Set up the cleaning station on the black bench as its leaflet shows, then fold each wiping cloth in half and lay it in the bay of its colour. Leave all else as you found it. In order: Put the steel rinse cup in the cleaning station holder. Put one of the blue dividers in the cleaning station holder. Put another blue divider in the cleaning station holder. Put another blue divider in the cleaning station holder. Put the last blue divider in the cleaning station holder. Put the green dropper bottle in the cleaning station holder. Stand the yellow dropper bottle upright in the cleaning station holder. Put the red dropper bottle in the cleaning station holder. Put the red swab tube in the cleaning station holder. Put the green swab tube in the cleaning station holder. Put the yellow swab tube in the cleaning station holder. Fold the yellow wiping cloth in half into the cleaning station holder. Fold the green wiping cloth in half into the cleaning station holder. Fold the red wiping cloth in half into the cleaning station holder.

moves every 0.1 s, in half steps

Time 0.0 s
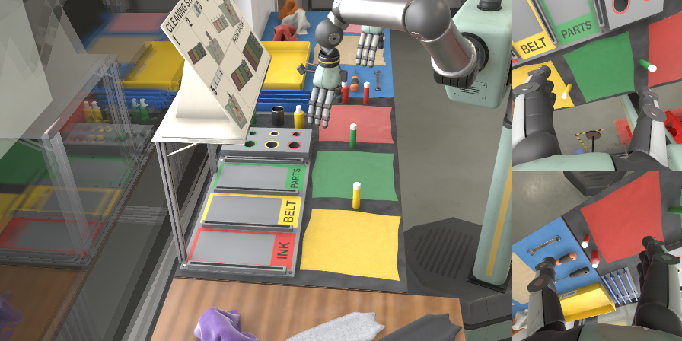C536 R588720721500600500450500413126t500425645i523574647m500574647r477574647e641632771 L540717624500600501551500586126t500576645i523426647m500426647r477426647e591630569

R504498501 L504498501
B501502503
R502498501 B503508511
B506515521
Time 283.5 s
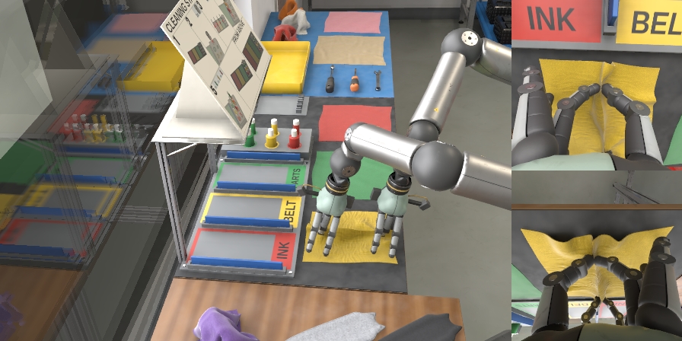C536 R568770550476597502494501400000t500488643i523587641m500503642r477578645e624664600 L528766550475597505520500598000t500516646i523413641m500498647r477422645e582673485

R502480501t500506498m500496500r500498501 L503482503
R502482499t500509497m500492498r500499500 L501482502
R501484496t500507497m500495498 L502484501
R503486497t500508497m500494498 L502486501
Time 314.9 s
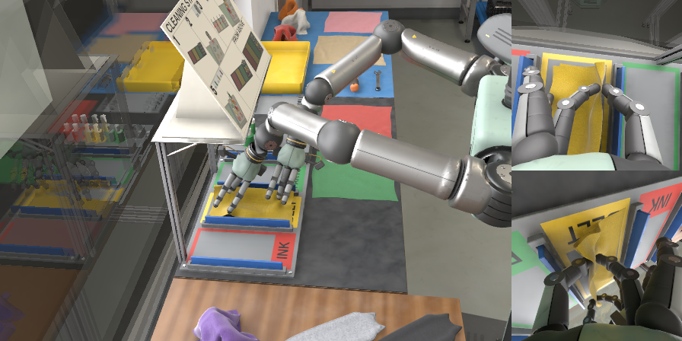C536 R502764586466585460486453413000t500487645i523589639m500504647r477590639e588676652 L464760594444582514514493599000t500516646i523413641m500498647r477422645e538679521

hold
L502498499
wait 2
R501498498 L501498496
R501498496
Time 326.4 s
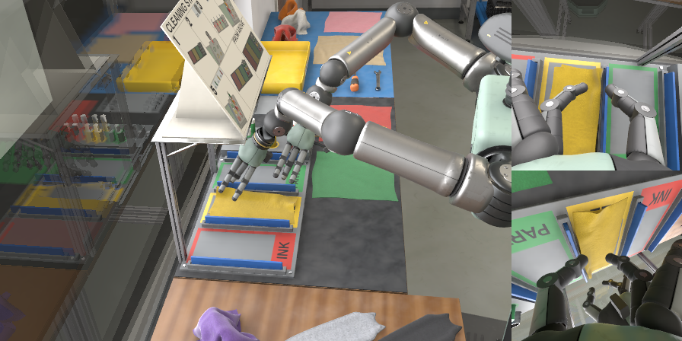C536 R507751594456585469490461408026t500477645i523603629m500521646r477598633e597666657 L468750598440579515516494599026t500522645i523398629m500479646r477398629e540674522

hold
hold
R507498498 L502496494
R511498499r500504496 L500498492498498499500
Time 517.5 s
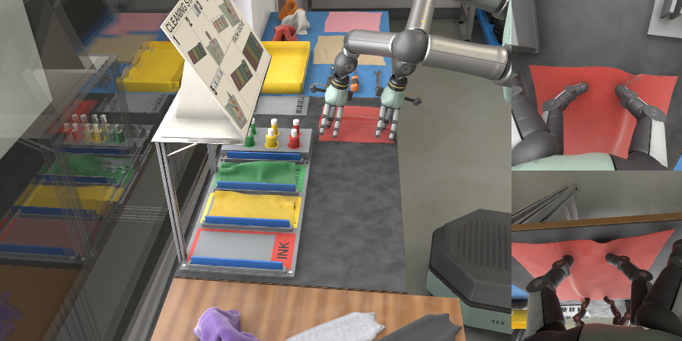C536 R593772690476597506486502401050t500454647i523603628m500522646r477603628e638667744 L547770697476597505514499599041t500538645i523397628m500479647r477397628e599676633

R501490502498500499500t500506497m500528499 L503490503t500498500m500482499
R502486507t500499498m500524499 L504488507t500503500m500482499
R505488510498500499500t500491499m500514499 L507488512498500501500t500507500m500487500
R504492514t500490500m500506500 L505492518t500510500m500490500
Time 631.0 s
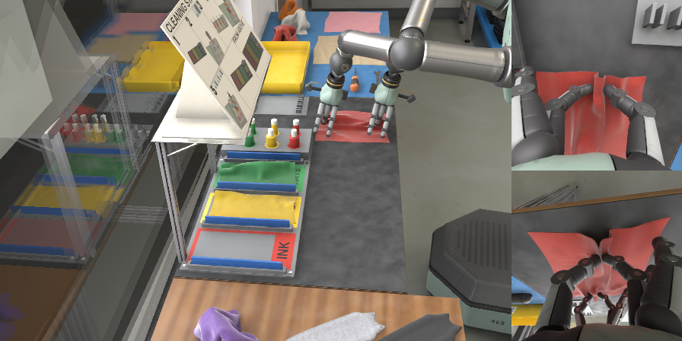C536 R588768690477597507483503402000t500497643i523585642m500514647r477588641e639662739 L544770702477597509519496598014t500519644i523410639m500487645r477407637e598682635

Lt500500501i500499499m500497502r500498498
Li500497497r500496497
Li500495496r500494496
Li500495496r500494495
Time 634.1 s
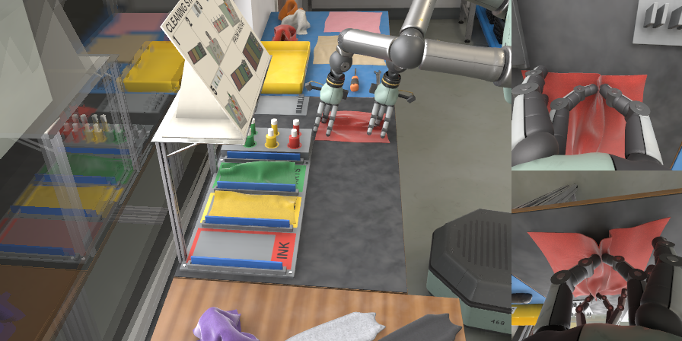C536 R588768690477597507483503402000t500497643i523585642m500514647r477588641e639662739 L544770702477597506519498598001t500512644i523422645m500494644r477416642e599681637

R502492501 L503488503m500509496r500506503
R504492501 L504486501t500495498i500501500m500505498
R504492501 L502484501t500498499i500498499m500501500r500501500
R501492502 L502486501i500495498r500496498
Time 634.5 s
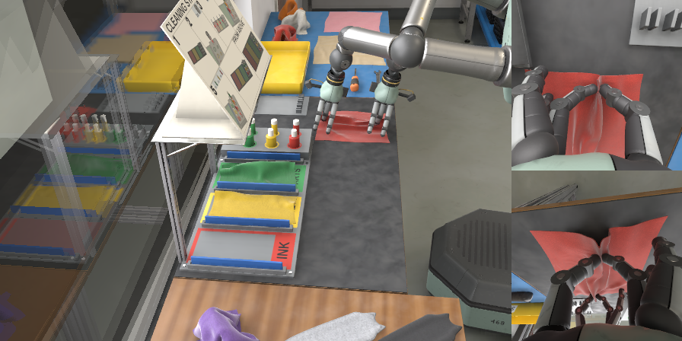C536 R588767690477597507483503402000t500497643i523585642m500514647r477588641e640661740 L544768702477597507519498598001t500512644i523422645m500494644r477422645e599680636

R501492502 L502486501i500494497r500494497
R504492501 L502488501i500495497
R504492501 L504488501i500496498r500496498
R502492501 L504486501
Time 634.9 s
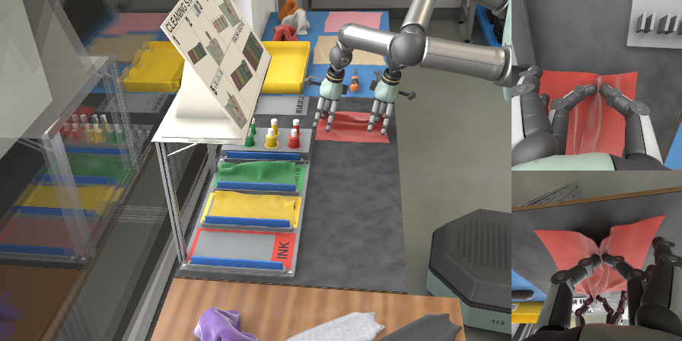C536 R588766690477597507483503402000t500497643i523585642m500514647r477588641e640660740 L544765702477597507519498598001t500512644i523416642m500493645r477416642e599679636

R502492501 L502486501
R502492501 L502488501
L502492501
hold
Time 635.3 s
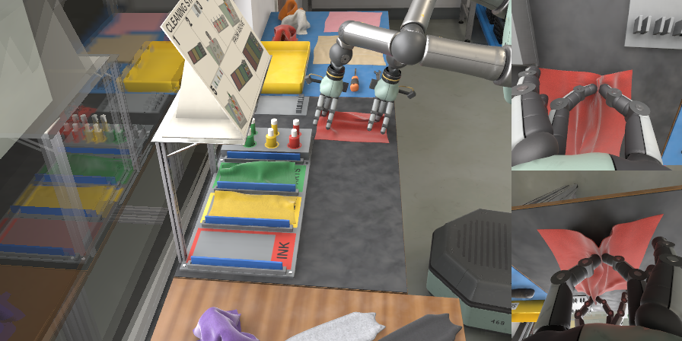C536 R588764690477597507483503402000t500497643i523585642m500514647r477588641e640660740 L544763702477597507519498598001t500512644i523414641m500493645r477415641e599678636

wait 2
Lr500499500
R504496501 L504496499
R504492501 L502492499
R502488501 L503488497499498502500
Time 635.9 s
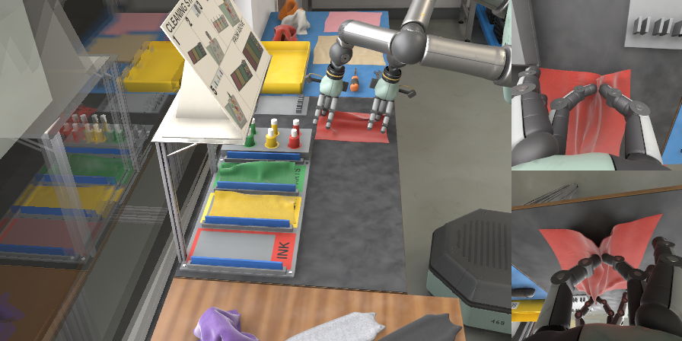C536 R588764690477597507483503402000t500497643i523585642m500514647r477588641e640659740 L544762702477597507519498598001t500512644i523414641m500493645r477414641e599677636

R501486502499498502500 L503484497499496502500
R503484503 L502484494r500500499
R504482501499498502500 L502484494500498500500
R504482501500498500500 L502482494500496500500
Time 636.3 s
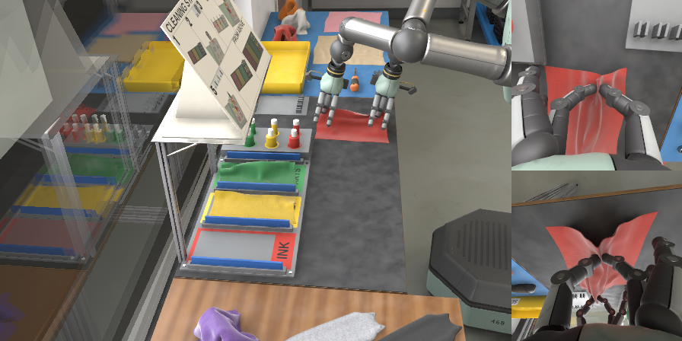C536 R588760690475597507484503401000t500497643i523585642m500514647r477588641e641657741 L544759700476597506517498599001t500512644i523414641m500493645r477414641e599676635

R501482502500498500500 L502482494499496502500r500499500
R501482502498498501500 L503482497e505482506
R502482501 L503482497499498502500e506478508
R504482501499498502500 L503482497e505484504
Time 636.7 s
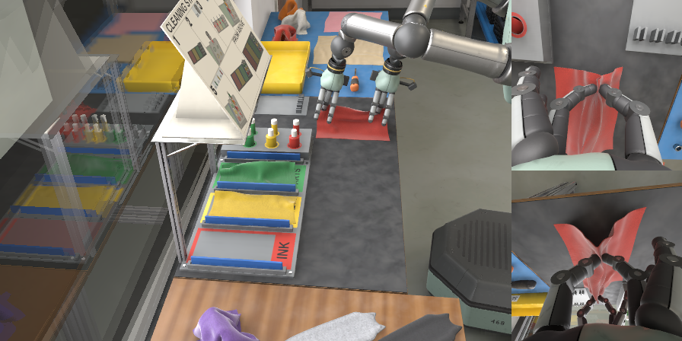C536 R588757691475597506485502401000t500497643i523585642m500514647r477588641e642655743 L544755699475597505515498599001t500512644i523414641m500493645r477413641e600672634

R504484501 L502484494498498499500
R502484501 L502484494
R501484502 L504482495499498502500
R503484503 L504482495
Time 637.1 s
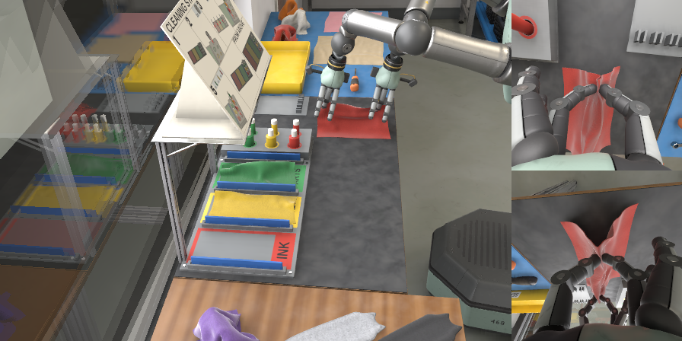C536 R588753691475597506486502401000t500497643i523585642m500514647r477588641e644654743 L543752698474596504513499599001t500512644i523414641m500493645r477413641e601670634

R504484501499498502500 L503482497
R504482501 L503482497
R503484503498500501500 L503482497
R501484502 L503484497499500502500
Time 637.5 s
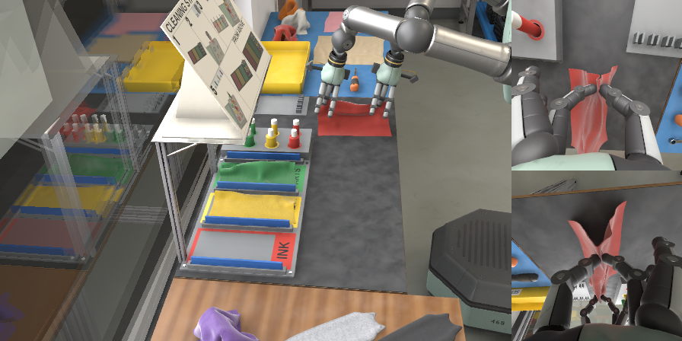C536 R588750691474596504486501401000t500497643i523585642m500514647r477588641e645652745 L544749697474596505514499599001t500512644i523414641m500493645r477413641e602668633

R501484502 L504484495
R501484502e507488498 L502482494498500501500
R504484501499500502500 L502482494e506486508
R504486501 L503484497e506484506
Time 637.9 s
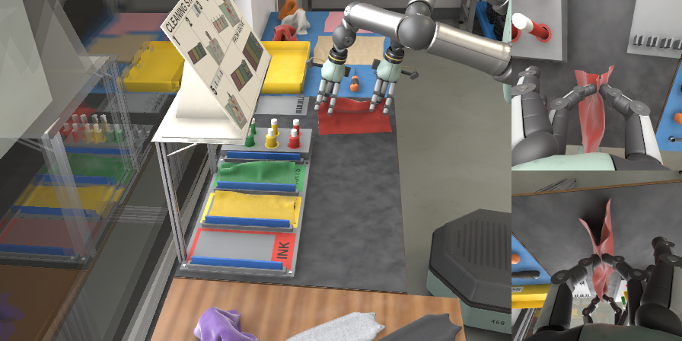C536 R588747691473596504486500401000t500497643i523585642m500514647r477588641e646649745 L543745696473596504514500599001t500512644i523414641m500493645r477413641e602665632

R504488501 L502488499e506486506
R501492502 L502494499
hold
hold
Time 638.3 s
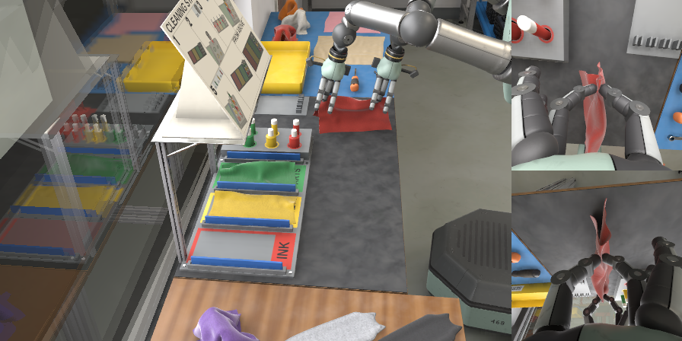C536 R588746691473596504486500401000t500497643i523585642m500514647r477588641e647649745 L543744695473596503514500599001t500512644i523414641m500493645r477413641e603663632

hold
hold
hold
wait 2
R503496503499500502500 L503494505501500502500
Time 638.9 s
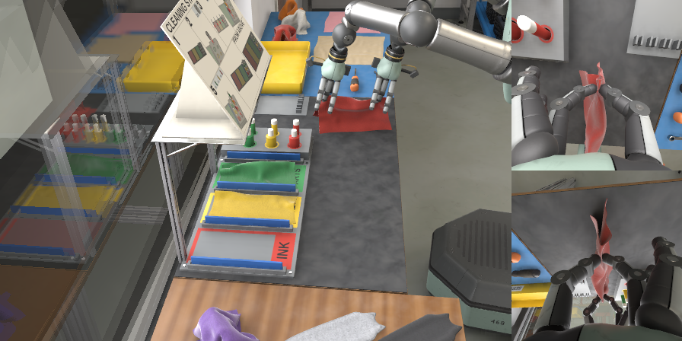C536 R588746691473596504486500401000t500497643i523585642m500514647r477588641e647649745 L543744695473596504514500599001t500512644i523414641m500493645r477413641e603663632

R504494507496500505500 L506490508503500505500
R506490514496500507500 L507486512506500508500
R507490517496500507500 L506484514507498511500
R505490516494500506500 L506484514507498511500
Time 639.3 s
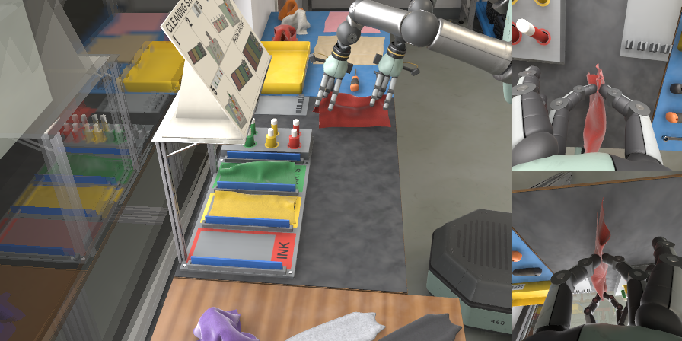C536 R589744694468595501487497401000t500497643i523585642m500514647r477588641e648648750 L544742698467594507513497599001t500512644i523414641m500493645r477413641e604662630

R505490518494500506500 L506484514505500510500
R505490518495502509500 L505486516505500510500
R505490516495502509500 L505486516507500511500
R505490516496500507500 L507486517507500511500
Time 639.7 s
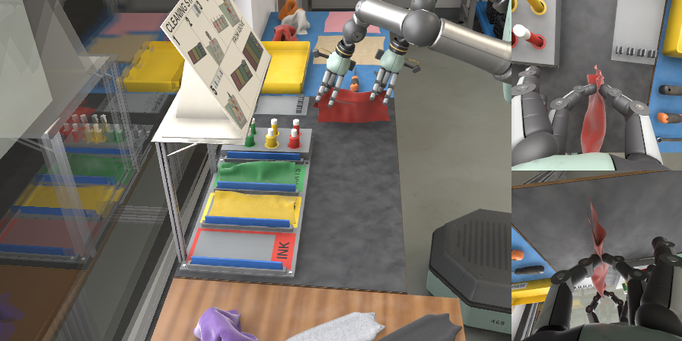C536 R589743698462593497486492401000t500497643i523585642m500514647r477588641e650647757 L545739701460591512513493599001t500512644i523414641m500493645r477413641e604661628

R505490518496500507500 L505486516508498509500
R506492521494500506500 L505488516508498509500
R506492521494500506500 L507488519507500511500
R506492523496500507500 L508490521505500510500
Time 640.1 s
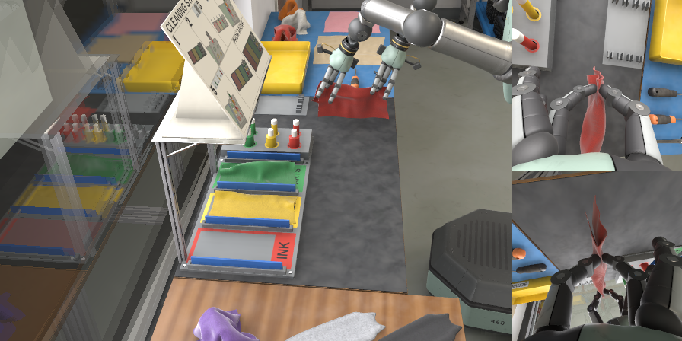C536 R590741702458590494487487402000t500497643i523585642m500514647r477588641e653647765 L546736706453587517513488598001t500512644i523414641m500493645r477413641e604660626

R506494521496502507500 L507492519505498510500
R506496523496502507500 L507492519507498511500
R506496523496500505500 L508492521507498511500
R506496523496500505500e515500527 L507492523507498511500
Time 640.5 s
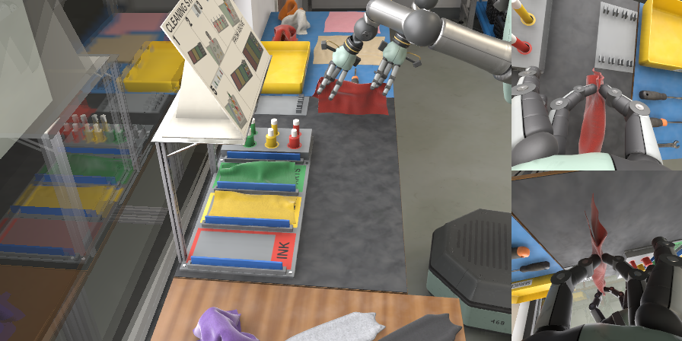C536 R591740707454588491487483402000t500497643i523585642m500514647r477588641e656647772 L546735710446582520513485598001t500512644i523414641m500493645r477413641e604660627

R506496523496502507500 L507494523506498508500
R507494523496502507500 L506494521506498508500
R505494525496500505500 L506494521507498511500
R505496525496500505500 L506494521507498511500
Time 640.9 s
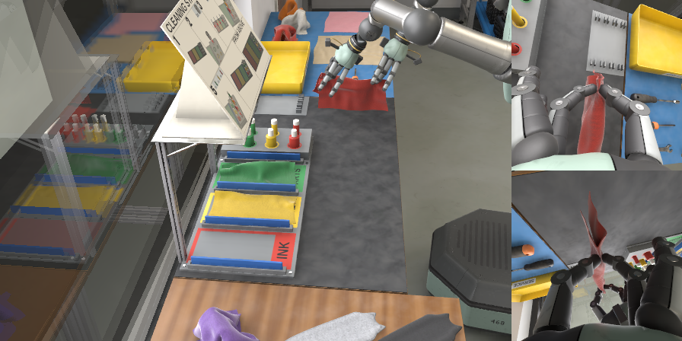C536 R592739712449586489487480403000t500497643i523585642m500514647r477588641e660647778 L547734715440577523512481597001t500512644i523414641m500493645r477413641e604660628

R506498523496502505500 L507494523507498511500
R507496523496502505500 L507494523507498511500
R506496523496502507500 L508496521505500510500
R506496523496500507500 L506494521505498510500
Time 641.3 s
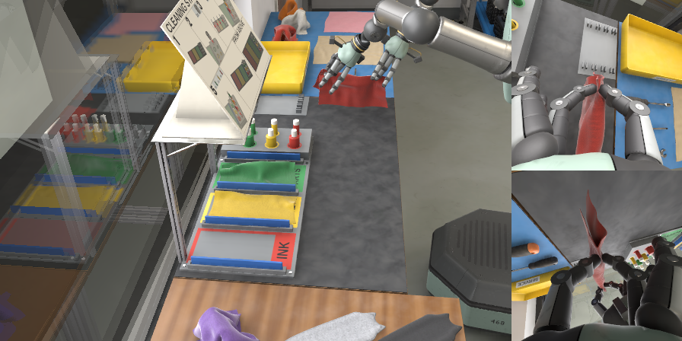C536 R592739717445583487486476404000t500497643i523585642m500514647r477588641e663649785 L548733720435571526513477596001t500512644i523414641m500493645r477413641e604661631

R506496523498500506500 L506494521507498511500
R505496518499502504500 L505496518506498508500
R503498511499502504500 L503496509503500505500
R503498505 L503496503501500502500
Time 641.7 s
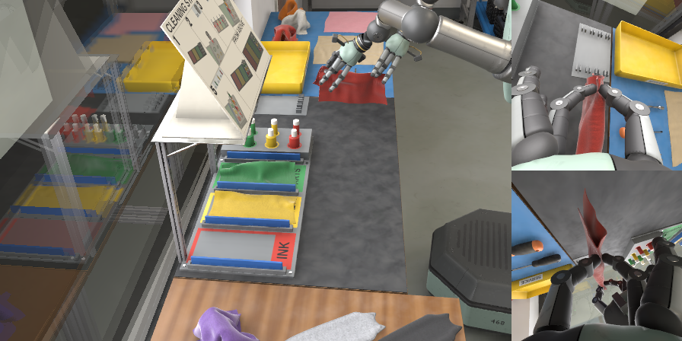C536 R593739721443581486487474404000t500497643i523585642m500514647r477588641e666651790 L549732724431567527513474596001t500512644i523414641m500493645r477413641e604661634

hold
hold
hold
hold
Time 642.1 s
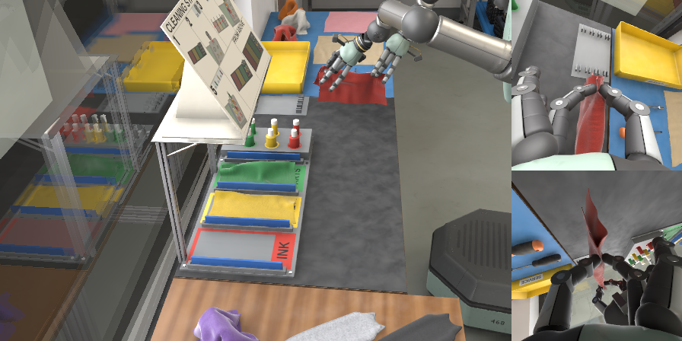C536 R593739721443581486487474404000t500497643i523585642m500514647r477588641e667651790 L549732724431567527513474596001t500512644i523414641m500493645r477413641e604661634

hold
L501500498
R501500496 L501500496
hold
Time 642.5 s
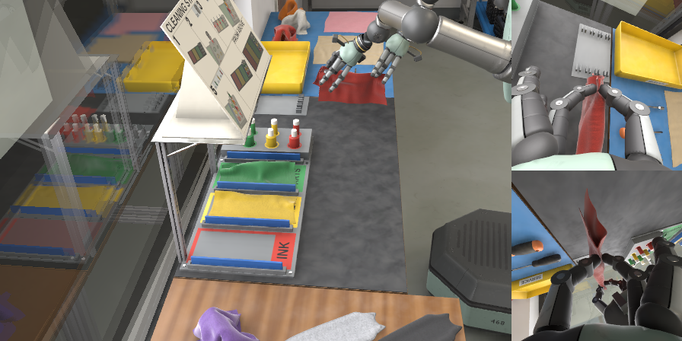C536 R593739720443581486487474404000t500497643i523585642m500514647r477588641e666651790 L549733723431567527513474596001t500512644i523414641m500493645r477413641e604661634

R502498499
hold
hold
hold
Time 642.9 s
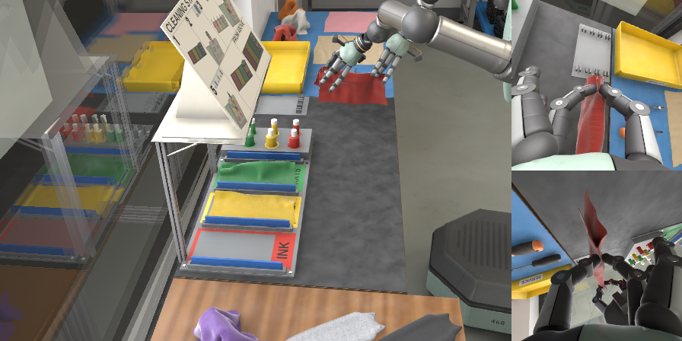C536 R593739720443581486487474404000t500497643i523585642m500514647r477588641e666651790 L549732723431567527513474596001t500512644i523414641m500493645r477413641e604661634

hold
hold
hold
hold
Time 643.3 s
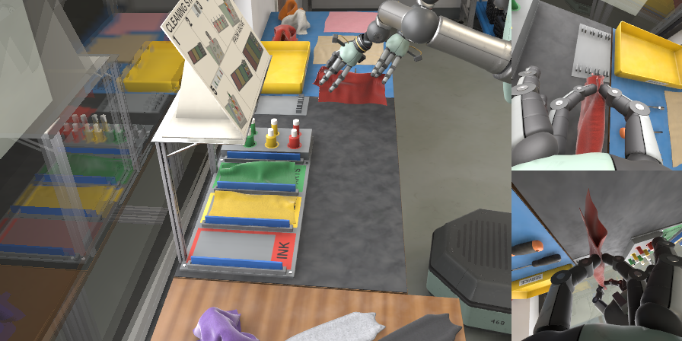C536 R593739720443581486487474404000t500497643i523585642m500514647r477588641e666651790 L549732723431567527513474596001t500512644i523414641m500493645r477413641e604661634

hold
hold
hold
hold
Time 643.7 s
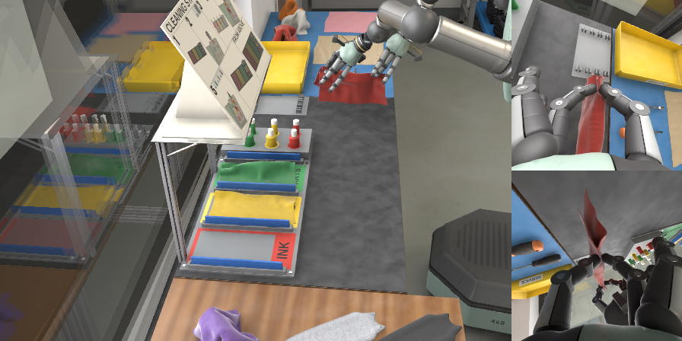C536 R593739720443581486487474404000t500497643i523585642m500514647r477588641e666651790 L549733723431567527513474596001t500512644i523414641m500493645r477413641e604661634

hold
hold
hold
hold
hold
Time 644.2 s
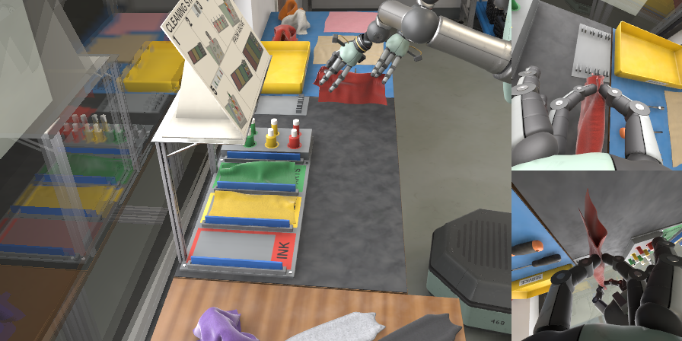C536 R593739720443581486487474404000t500497643i523585642m500514647r477588641e666651790 L549733723431567527513474596001t500512644i523414641m500493645r477413641e604661634

hold
hold
hold
hold
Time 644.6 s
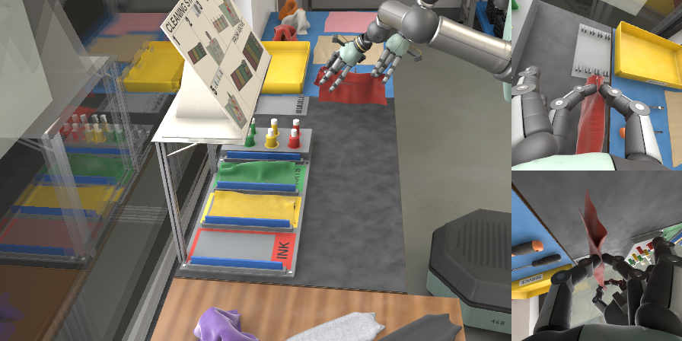C536 R593739720443581486487474404000t500497643i523585642m500514647r477588641e666651790 L549733723431567527513474596001t500512644i523414641m500493645r477413641e604661634

hold
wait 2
B500502500
B499507500
B497514500
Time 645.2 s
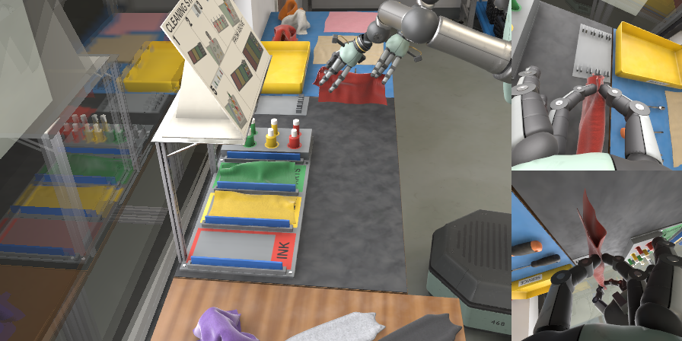C536 R593739719443581486487474404000t500497643i523585642m500514647r477588641e666651789 L549733722431567527513475596001t500512644i523414641m500493645r477413641e604661632

B496522500
B495529500
R500498492500500500500 B494536500
B493542499
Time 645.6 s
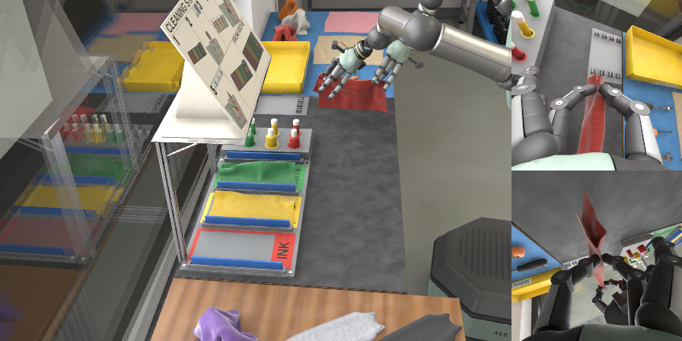C536 R591739705443581486487474404000t500497643i523585642m500514647r477588641e664651776 L547732708431567527513474596001t500512644i523414641m500493645r477413641e602661620

B492547499
B491552500
B490556500
B489560499
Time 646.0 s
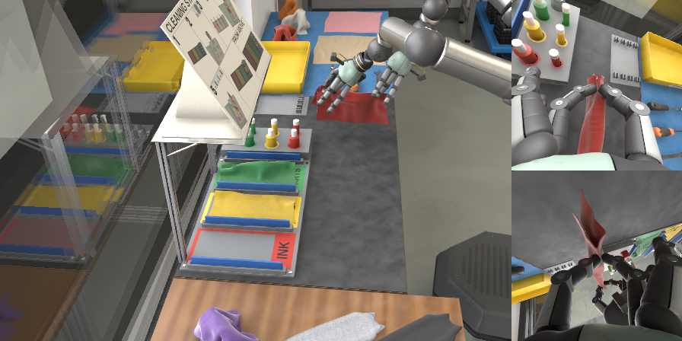C536 R588739681443581486486474404000t500497643i523585642m500514647r477588641e661651754 L543733685431567527513474596001t500512644i523414641m500493645r477413641e599661598

B489564499
B489566500
B488568500
B488569499
